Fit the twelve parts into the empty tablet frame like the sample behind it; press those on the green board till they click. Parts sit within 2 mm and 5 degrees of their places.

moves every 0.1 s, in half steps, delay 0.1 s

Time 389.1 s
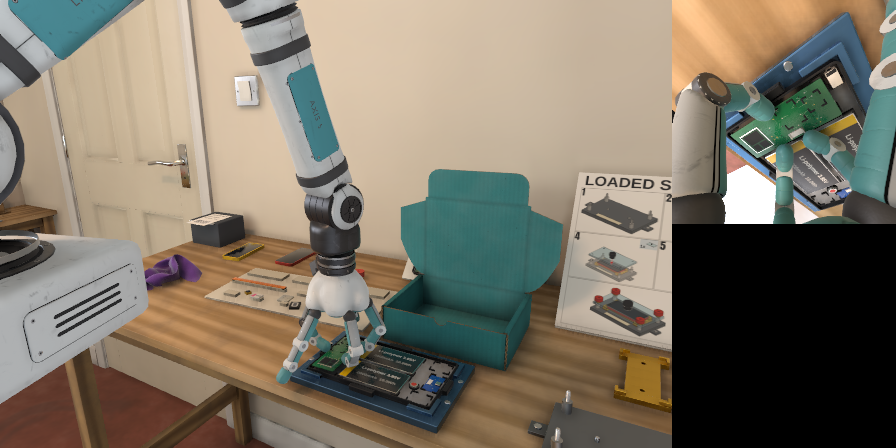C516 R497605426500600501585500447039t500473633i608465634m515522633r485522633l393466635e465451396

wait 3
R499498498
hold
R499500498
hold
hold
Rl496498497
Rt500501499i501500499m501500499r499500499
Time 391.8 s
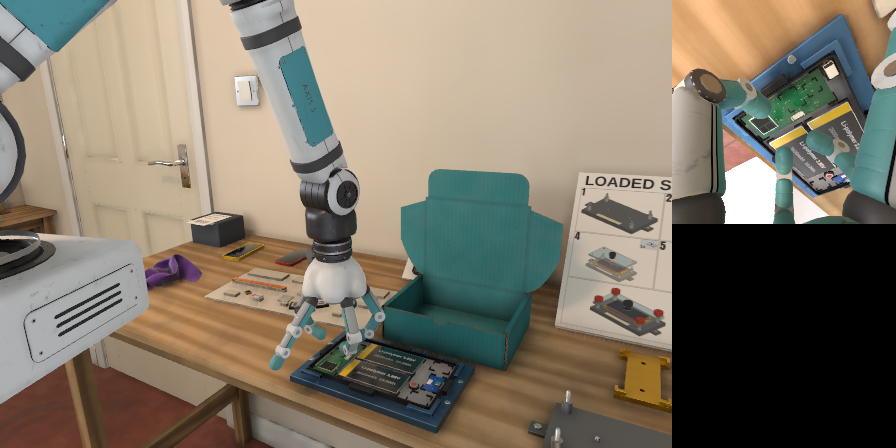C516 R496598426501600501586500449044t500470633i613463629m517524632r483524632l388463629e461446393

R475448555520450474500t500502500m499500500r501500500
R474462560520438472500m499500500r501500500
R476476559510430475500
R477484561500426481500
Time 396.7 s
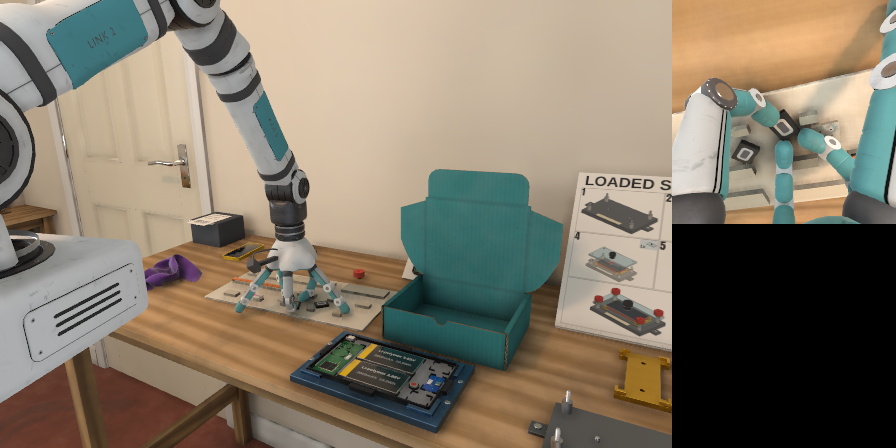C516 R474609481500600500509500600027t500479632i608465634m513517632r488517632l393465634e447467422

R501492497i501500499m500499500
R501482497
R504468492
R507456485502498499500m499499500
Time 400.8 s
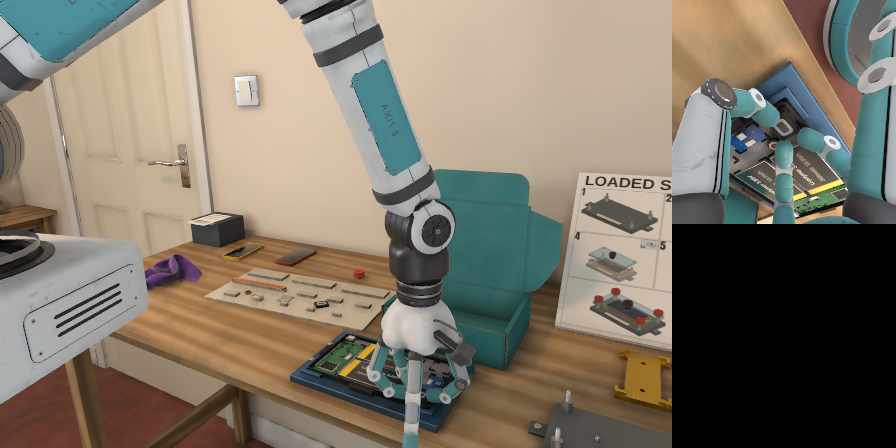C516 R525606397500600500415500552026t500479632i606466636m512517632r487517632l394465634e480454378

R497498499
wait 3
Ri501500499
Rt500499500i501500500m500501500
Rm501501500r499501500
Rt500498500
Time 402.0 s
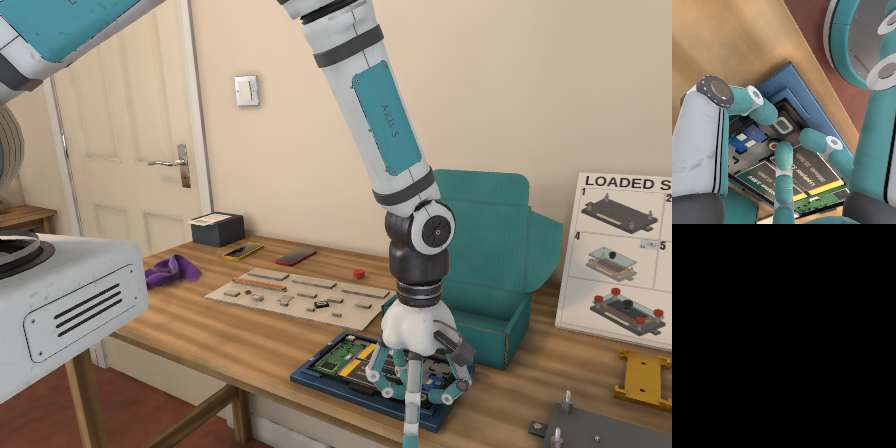C516 R525606398500600500415500552032t500476632i608465633m514519632r486519632l391465633e480454378

R497494499i502499498l498499498
R498488501i502499498
R501484504i504499496l499499499
R504482505i503499497
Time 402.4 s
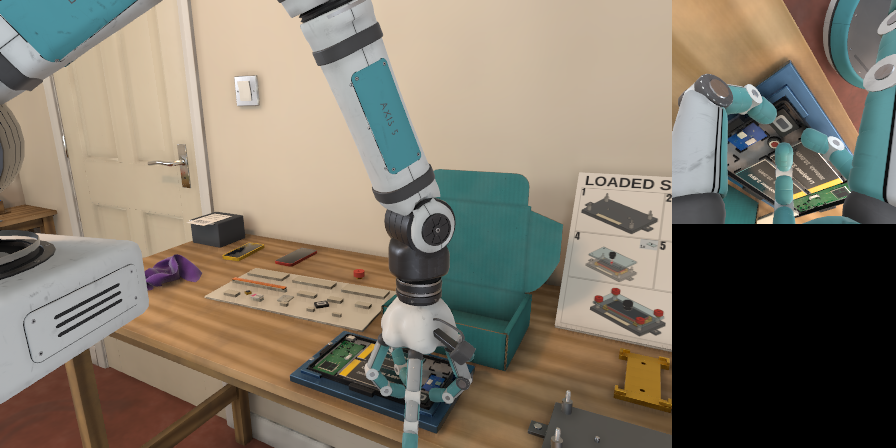C516 R525605398500600500415500552034t500475632i610464632m515520632r485520632l388464630e479453378

R501488504i504499496
hold
R497498499
R499498498
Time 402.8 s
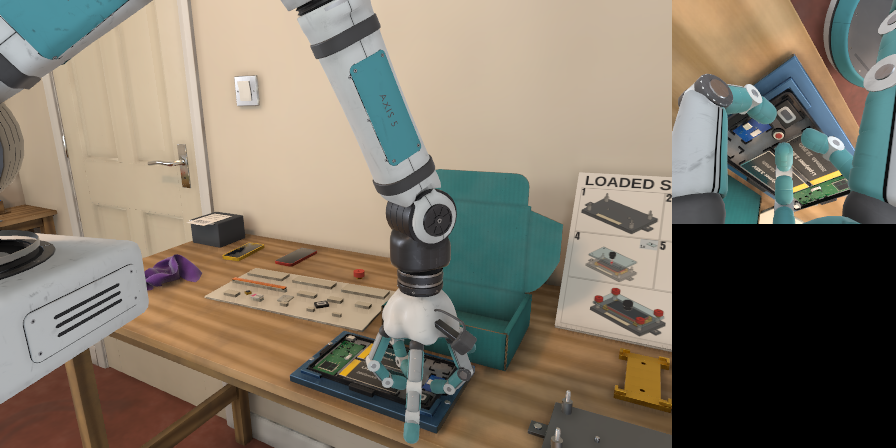C516 R525602399500600500415500552034t500475632i610464631m515520632r485520632l387463629e478452378

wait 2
R496478506i502499498
R490456519501502497500t500503499m498498499r501498499l501501501
R479442541509504488500t500501500m499499500r500499500l500501500
R467440563514506478500t500502499m499499499r501499499
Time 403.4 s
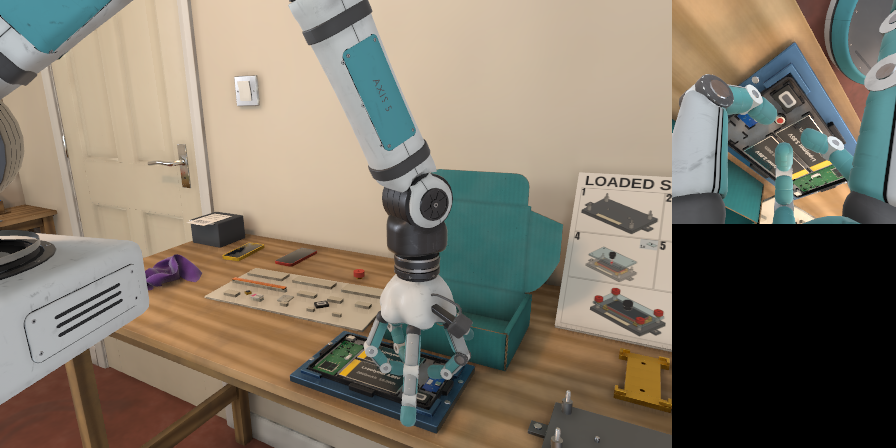C516 R524597402502600501415501553032t500477632i611464631m514519632r486520632l388464630e475449378

R456444586524512470500t500505497i499500500m497496497r503496498l504501503
R449456603531518468500t500499500i502499498m499500500r500500501l499499500
R447470610529522481500t500502499i501500499m498498499r502498499l502500502
R448482616523524498500t500498502i504499496m501502502r499501502l498499498
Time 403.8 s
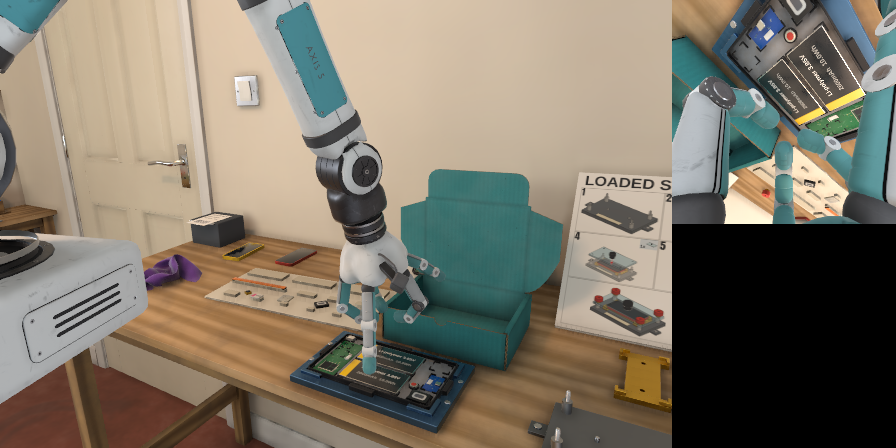C516 R515586422524596517423508563027t500478631i609464632m512517631r487518631l389464630e460438381

R450492617518526509500
R449498620517528511500t500498502
R449508620513528512500i502499498
R448516618508526516500
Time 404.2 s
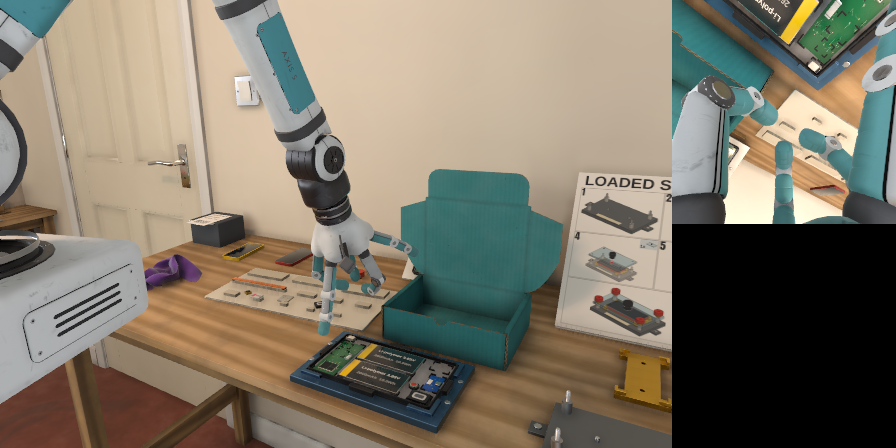C516 R504585448523594525437495577030t500477632i609464632m513519632r486518633l388464629e454439390

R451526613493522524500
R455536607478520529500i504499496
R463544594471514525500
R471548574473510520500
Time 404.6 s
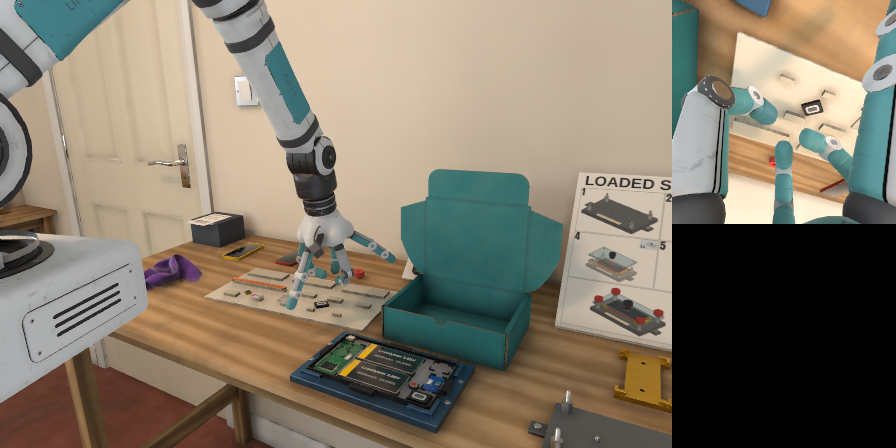C516 R494592473510599512452494588030t500477633i609464632m513519632r486518633l388463629e452450406

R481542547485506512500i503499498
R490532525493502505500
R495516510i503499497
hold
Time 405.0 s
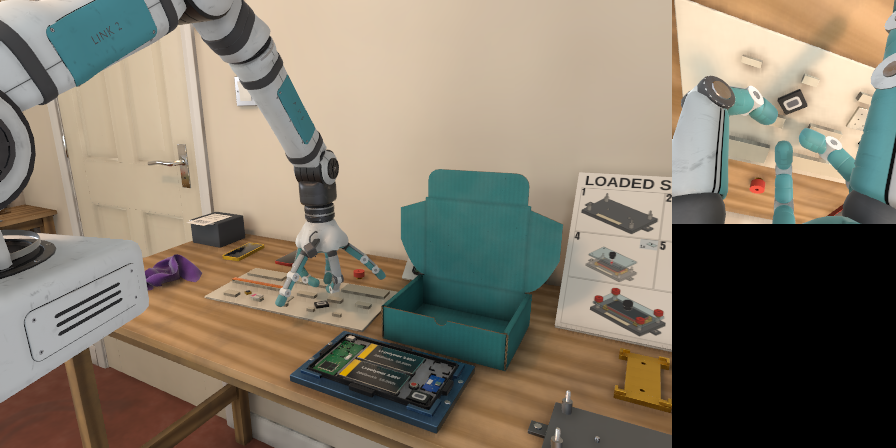C516 R490601482503600500455501590030t500477633i611464631m513519632r486518633l388463629e453465418

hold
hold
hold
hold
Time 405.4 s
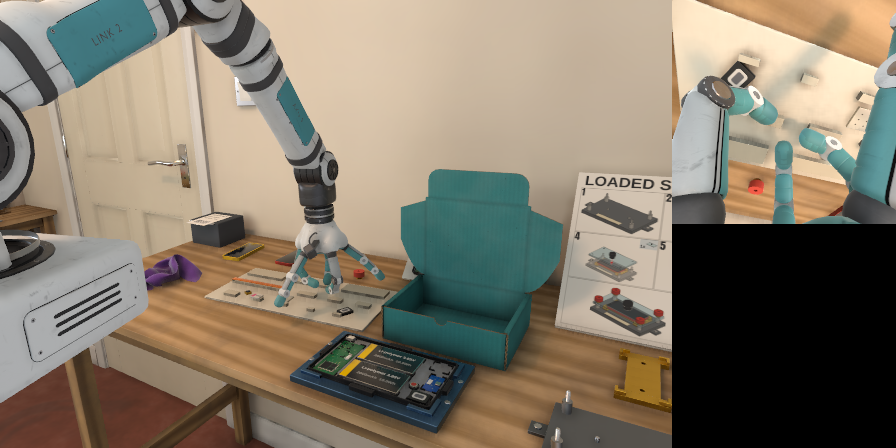C516 R490601482503600501455500589030t500477633i613463629m513519632r486518633l388463629e453466418

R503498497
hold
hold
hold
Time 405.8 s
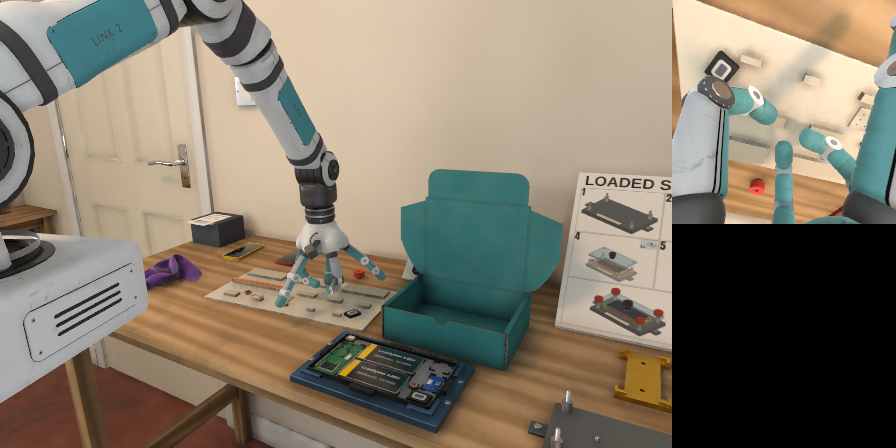C516 R490601482503600501455500589030t500477633i613463629m513519632r486518633l388463629e453466418

R514498485501496502500
R531498468499492504500
R547498452499486504500
R553498445499480503500
R543498455498484501500
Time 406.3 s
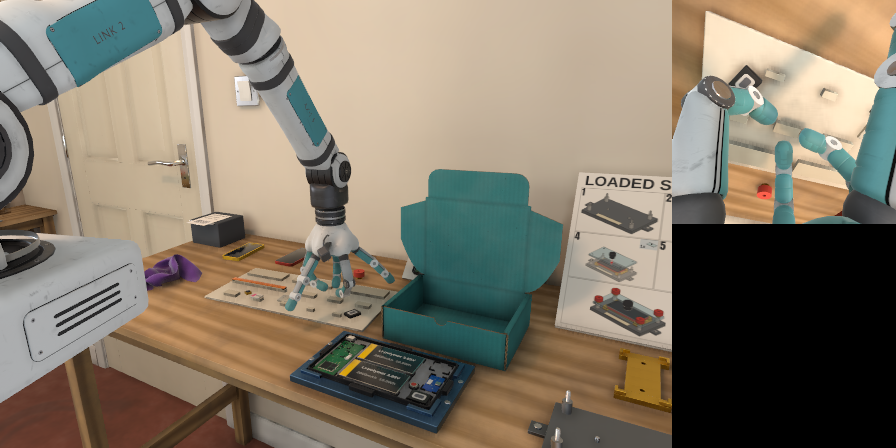C516 R496601476500600501450500586030t500477633i613463629m513519632r486518633l388463629e457465415

R529498468500490500500
R516498484
hold
hold
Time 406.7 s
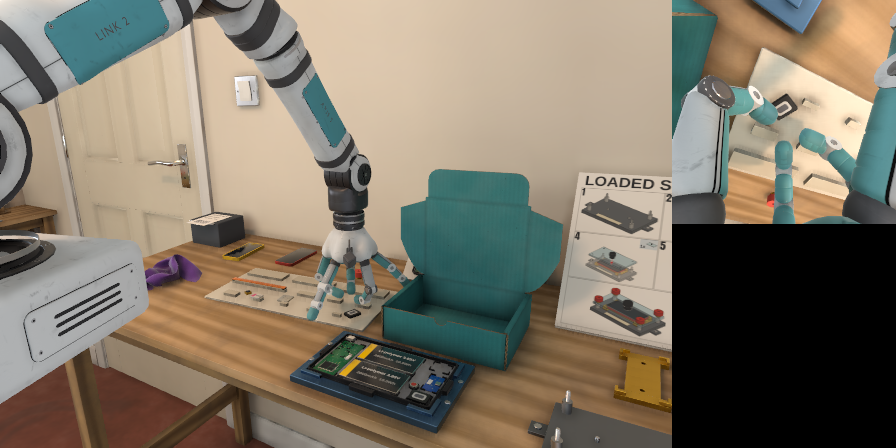C516 R503601469500600501442499582030t500477633i613463629m513519632r486518633l388463629e461464412

hold
hold
hold
R497498499
hold
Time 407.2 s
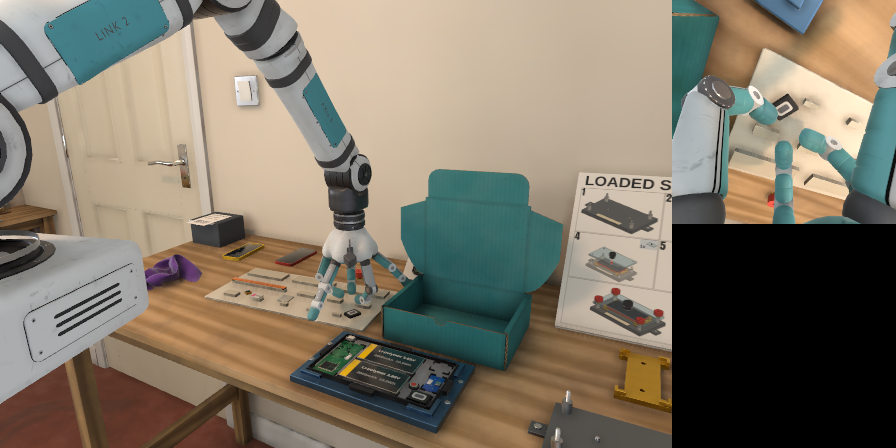C516 R503601469500600500443500582030t500477633i613463629m513519632r486518633l388463629e461464412

hold
hold
R499514498
R499528498
R499528498
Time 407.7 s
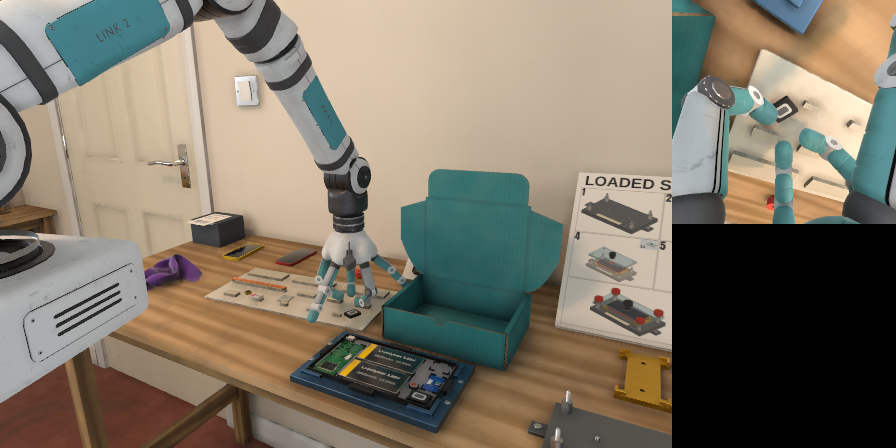C516 R503603469500600500443500582030t500477633i613463629m513519632r486518633l388463629e461465412

R499520498
R499514498
R499512496
R499508498
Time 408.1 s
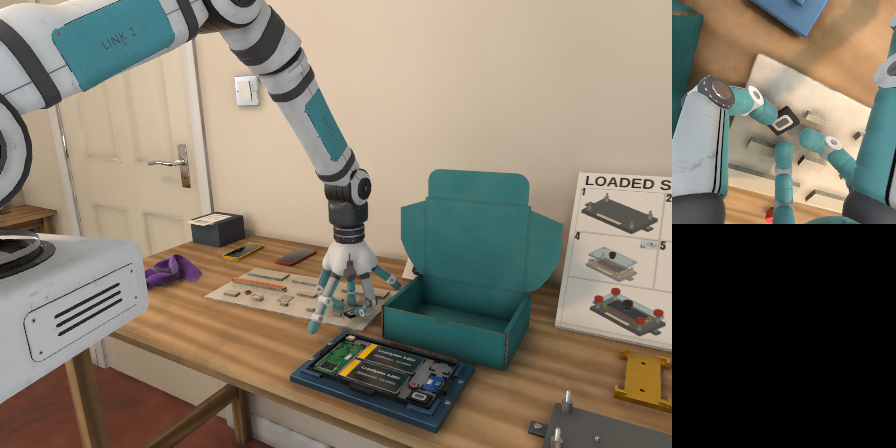C516 R503608469500600500443500582030t500477633i613463629m513519632r486518633l388463629e463469414

R499504498
hold
Rt500502500m499499500r501499500
Rt500505500m497496500r503496500
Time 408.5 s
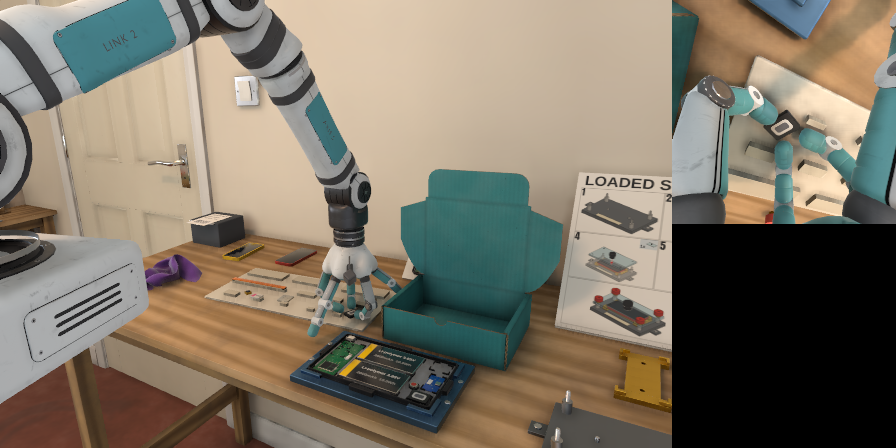C516 R503609469500600500443500582030t500477633i613463629m513519632r486518633l388463629e463470414

Rt500505500
Rt500505500m497496500r503496500
Rt500500499m500499500r501500500
Rt500501499i498501502m500499499r501499499l501500502
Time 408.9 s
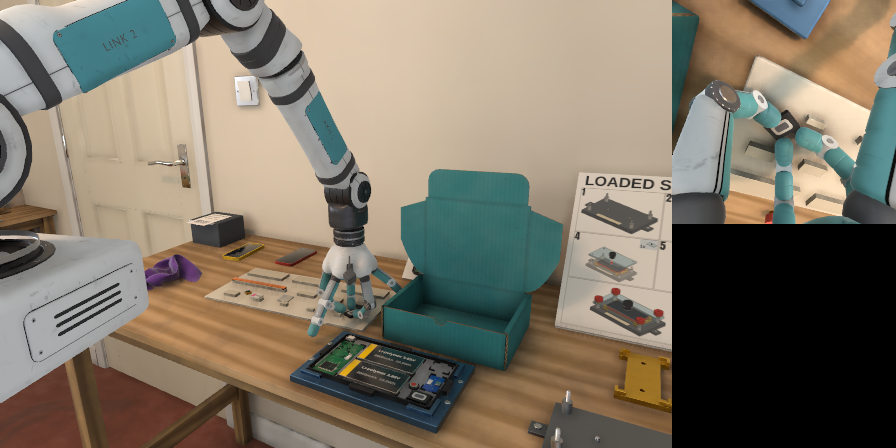C516 R503609469500600500443500582022t500481633i613463629m511516633r489515634l388463629e463470414

Ri496501503r500499498l502501502
Rt500502500i496501504m499498499r501498499l503501503
Rt500502499i496501503l505502504
hold
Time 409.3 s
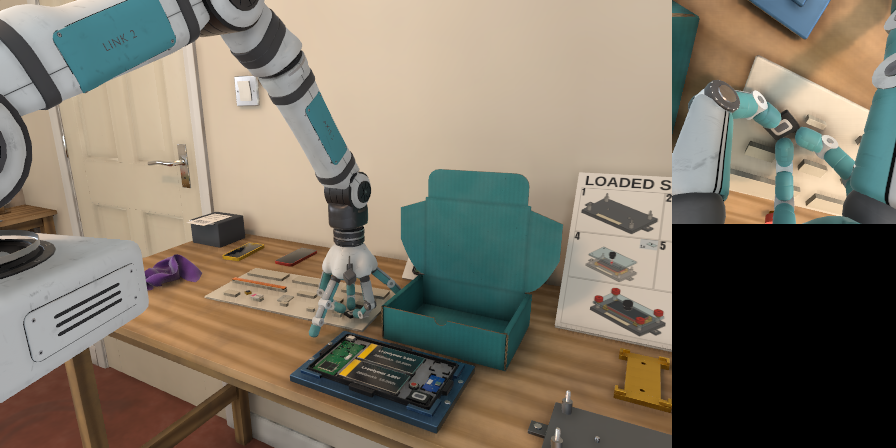C516 R503609469500600500443500582022t500481633i610464632m511516633r489515633l390464631e463470414

Ri499500500l503501503
hold
R499492498
R499484496
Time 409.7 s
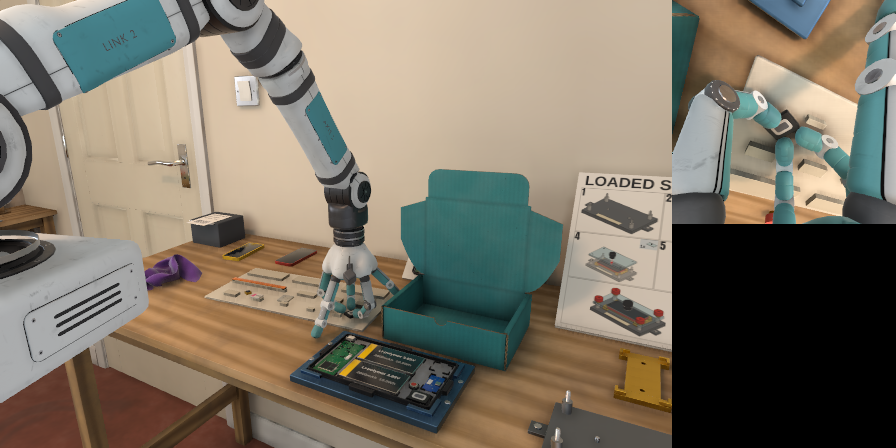C516 R503609469500600500443500582022t500481633i604466637m511515633r489515633l393465634e463470414

R493470492l499500499
R486454484501502497500
R479432471508506493500
R472416457518510490500m498498498l501500501
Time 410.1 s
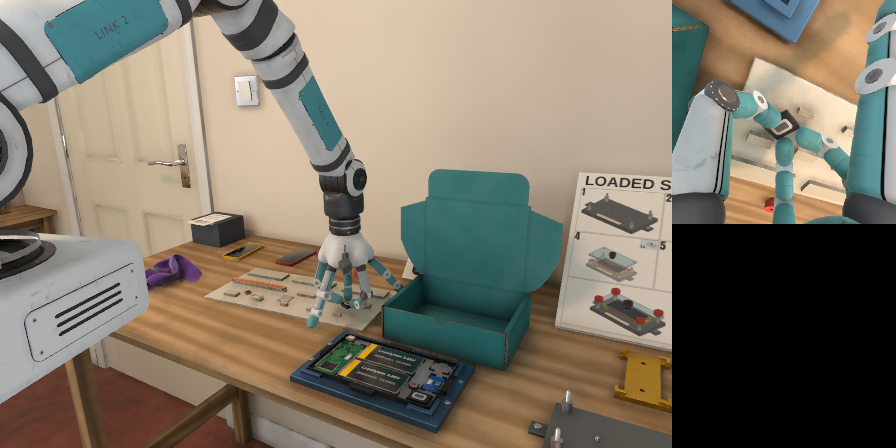C516 R501601467501600502444499583022t500481633i604466637m511515633r489515633l393465634e461464412

R474408444524518485500
R477410436530524483500
R485416422527532486500r500499499l499499499
R495420406521542493500
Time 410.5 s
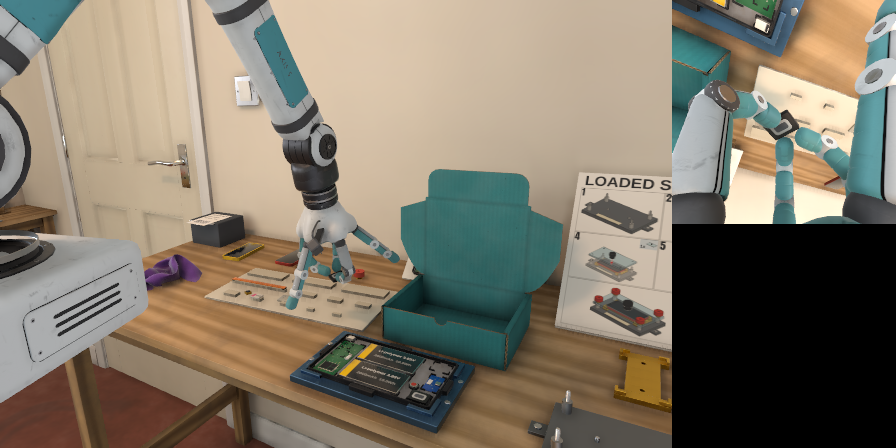C516 R496581455515597520456488589022t500481633i604466637m511516633r490515633l393465635e451441396

R509434393515548499500
R527454384508552506500
R547484386505554509500
R566512394507554508500
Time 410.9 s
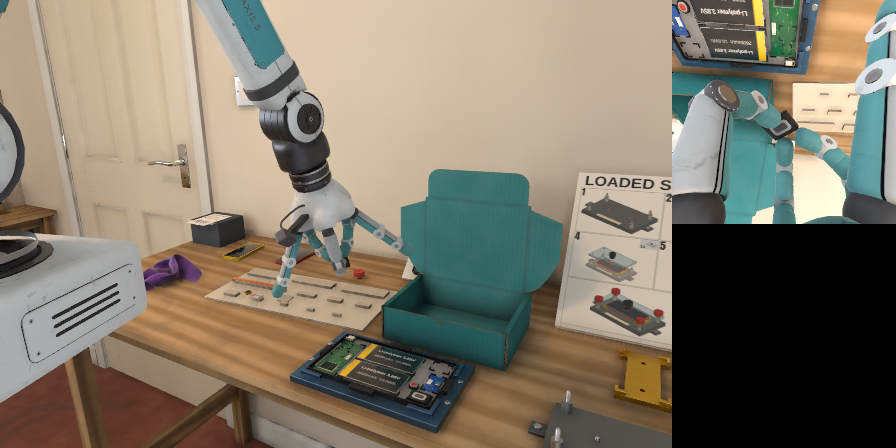C516 R500569432523595523491478597021t500481633i604466637m510515632r489515633l392464633e442428377

R581540412510552509500
R591562432511550513500
R595578456505544521500
R594584478499534532500
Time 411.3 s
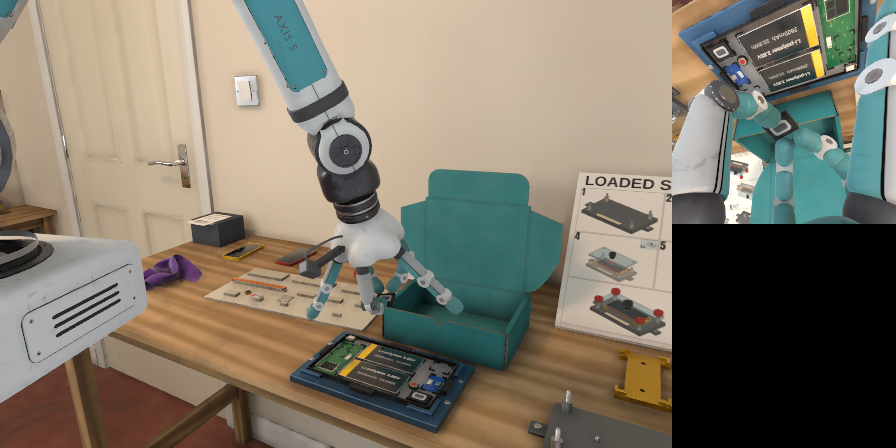C516 R517579414522595521531473591021t500481633i604466637m510515632r489515633l392464633e453432373

R585582495493524534500
R572574506493516528500
R553558511493510517500
R535538509496504508500
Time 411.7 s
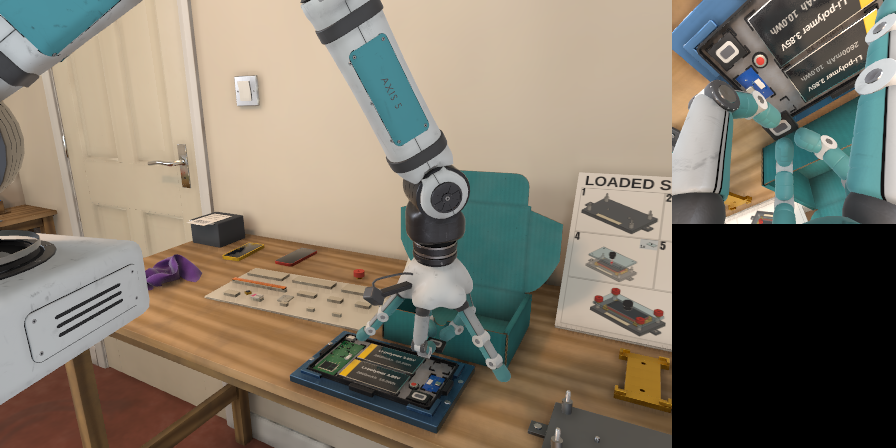C516 R535596414502599515551486585021t500481633i604466637m510515632r489515633l392464633e476450378

R520520508m500498499r500498499l499500499
R507506502500500500500
R500500500
Rl501501501
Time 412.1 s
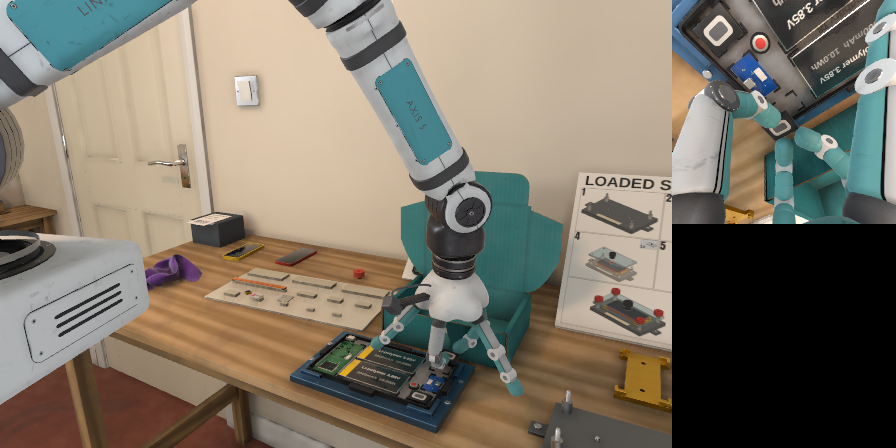C516 R539601415500599513552489585021t500481633i604466637m511515632r489515633l391464633e482458380

hold
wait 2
R496496501
hold
hold
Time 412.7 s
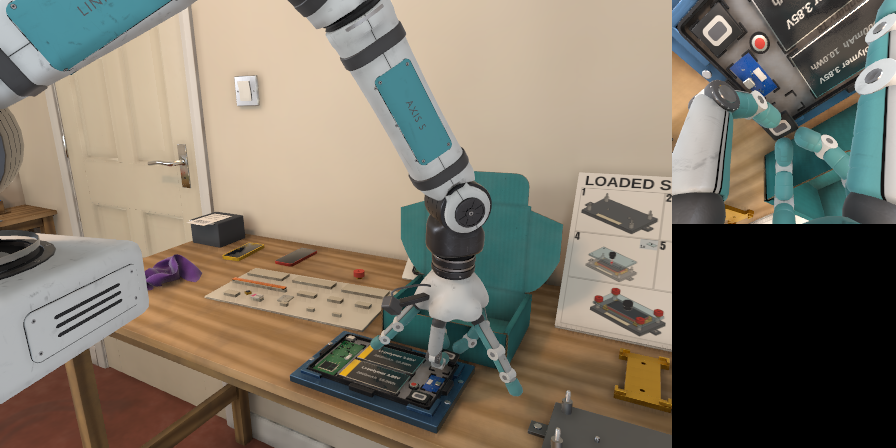C516 R539601415500599514552488585021t500481633i604466637m511515632r489515633l393465634e482458381

hold
R492506503502498499500
R485514505
R487518505500498500500
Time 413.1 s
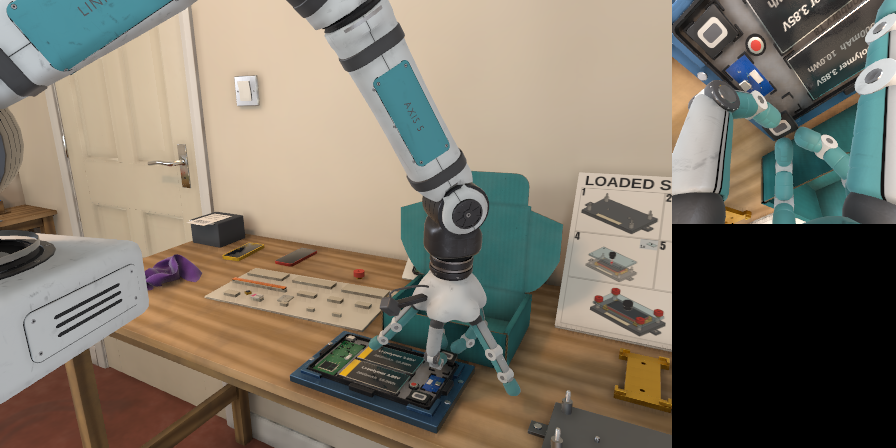C516 R538602416500599514551488585021t500481633i604466637m511515632r489515633l393465634e482458381

R492516503
R497512499
R497506499
R497502499
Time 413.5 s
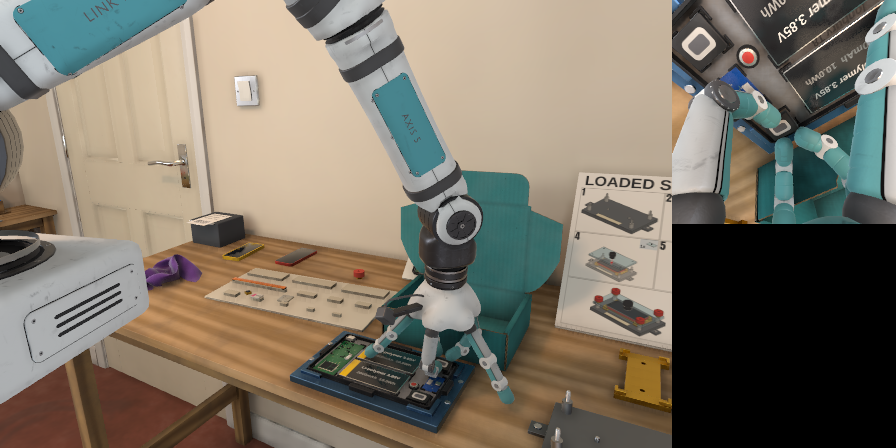C516 R536605417500599514551488585021t500481633i604466637m511515632r489515633l393465634e483460382

R497502499
hold
hold
hold
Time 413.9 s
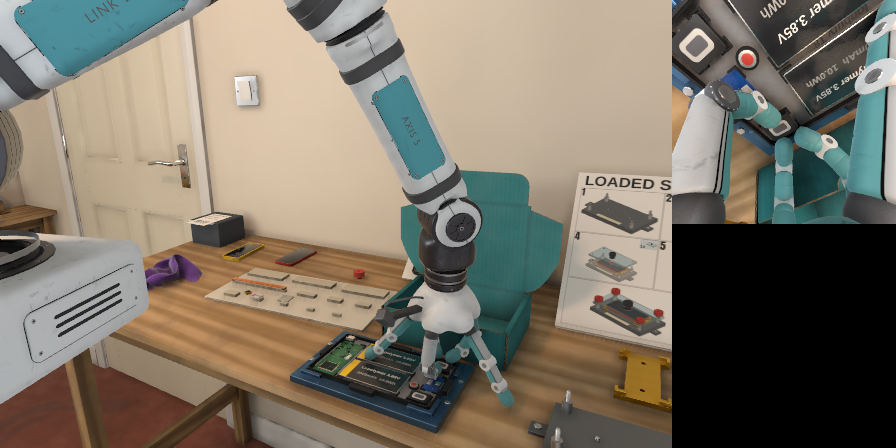C516 R536606417500599514551488585021t500482633i604466637m511515632r489515633l393465634e483461382

hold
Ri504499497m499499499r501499499
Rt500501500i501500499m499500500r500499500
Rt500499500i499500500m500501500r499500500
Ri499500501m501501500r499501500
R499498498t500498500i497501502
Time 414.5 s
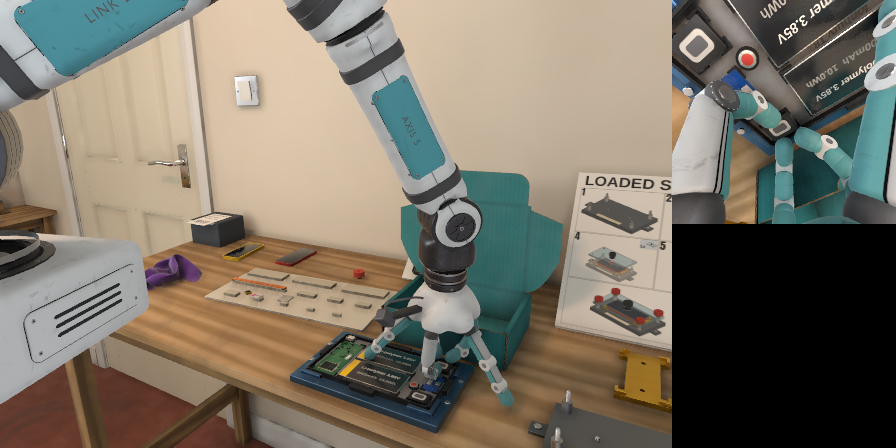C516 R536606417500599514551488585022t500481633i604466636m511515632r489515633l393465634e483461382

Rt500498500m501501500r499502500
Rt500498500i499500501m501501500r499502500
Ri502499499m501501500l499500499
Ri501500500
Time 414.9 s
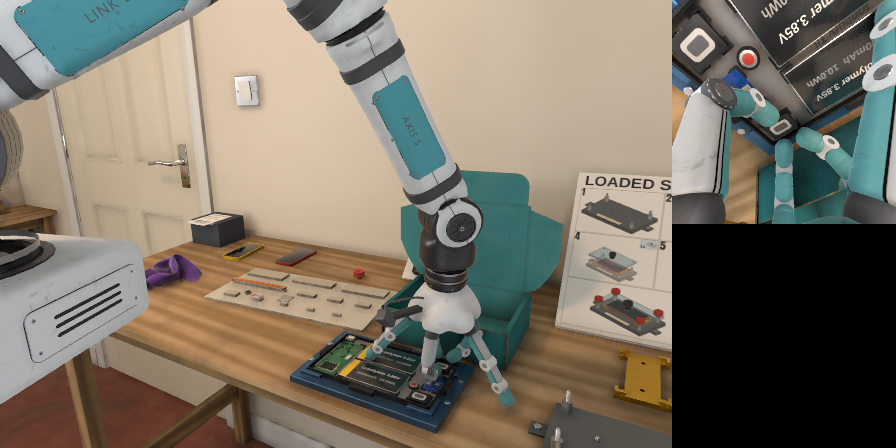C516 R536606417500599514551488585026t500479633i603466637m512516632r488517633l393465634e483461382

R497494499i504499497l498499498
R499488498
R503482497i505498496l497499498
R504482494i505499496l497499498
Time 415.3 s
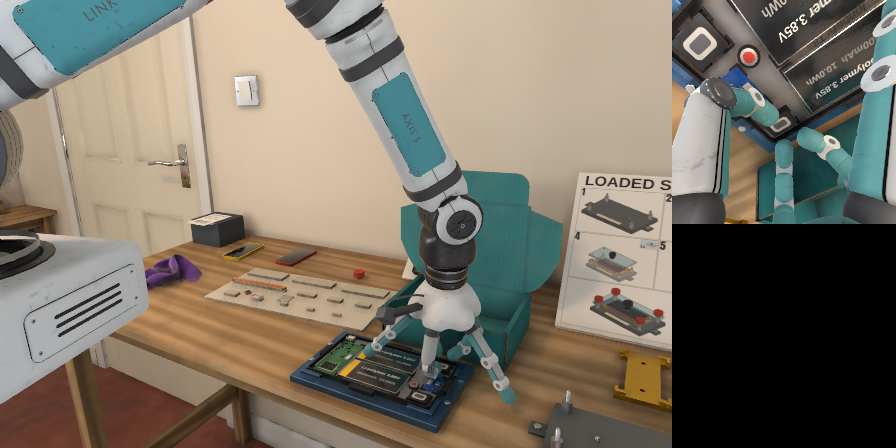C516 R537604417500599514551488585027t500479633i607465634m512517632r487518633l391465632e483460382

R503488497i504499496m500501500l497499498
R499494498i504499496
hold
hold
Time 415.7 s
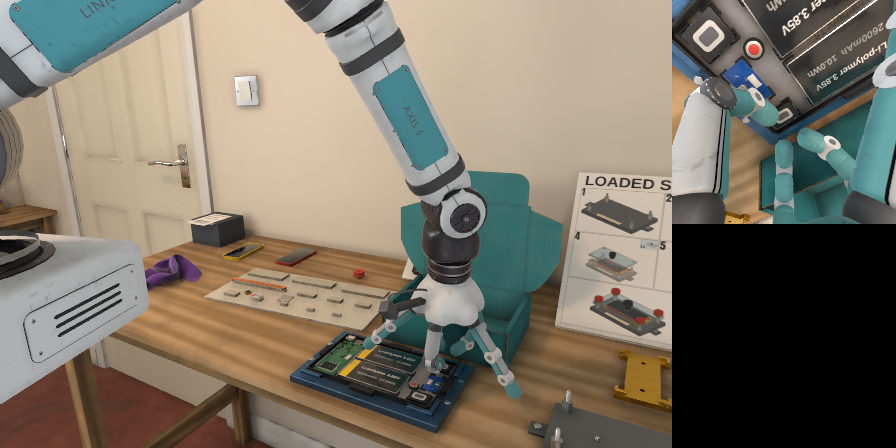C516 R537603416500599514551488585027t500479633i611464630m512517632r487518633l388464630e482459381

R492480503r500499499
R483460512499500498500m500499500
R466448529501500491500
R446444545504500486500
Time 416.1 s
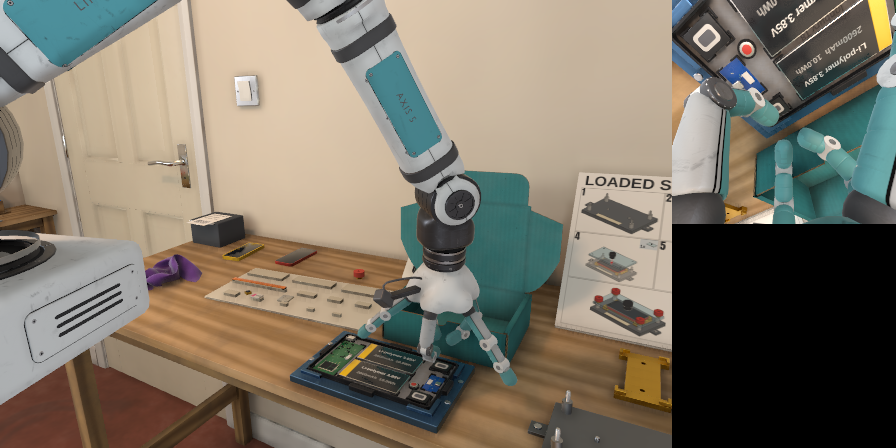C516 R535597418501599514551487585027t500479633i612463629m512517632r487517632l388464630e480456381

R427448558507502478500
R418458567511502471500
R411468572512500474500
R410476574511498483500
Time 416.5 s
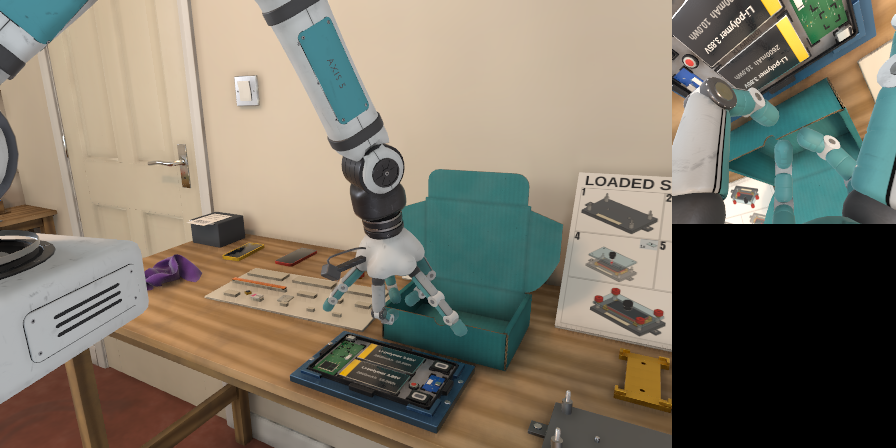C516 R520587432519596520548473584027t500479633i612463629m512517632r487517632l388464630e465443385

R410484576509496495500
R411490578507496502500
R411494578506496506500
R411498578506496506500
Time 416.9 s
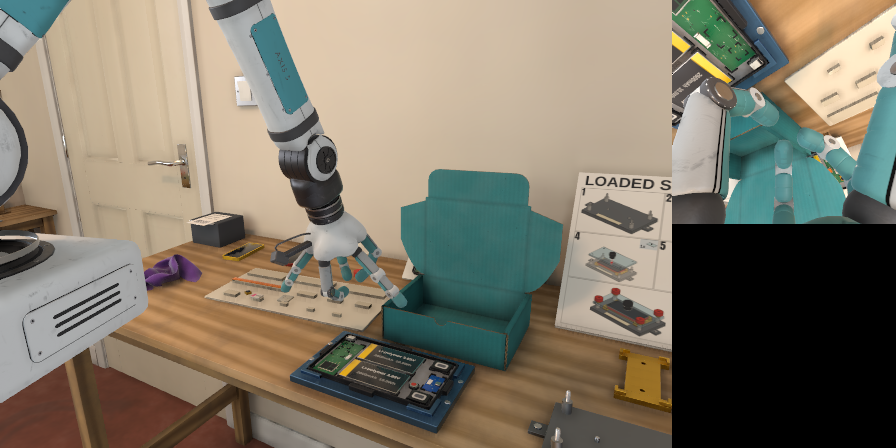C516 R500584449522594526545467583027t500479633i612463629m512517632r487517632l388464630e452439391

R410504576505496507500
R410508576503498509500
R413514577496498512500
R413520577486496515500
